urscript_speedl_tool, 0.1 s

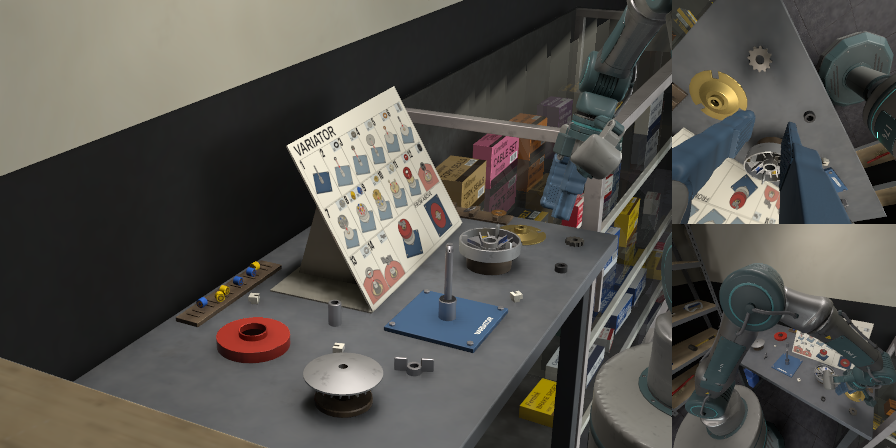R 393 629 1593, -27 95 -14, 19 -8 -98, 37. Base. Camera 719, 0 38 93, 100 1 0

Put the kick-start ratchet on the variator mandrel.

speedl(in_tool([0.152, -0.111, 0.080, -0.02, 0.61, 0.27]), a=5)
rq_move(151)
set_base([0.000, 0.000, 0.00])
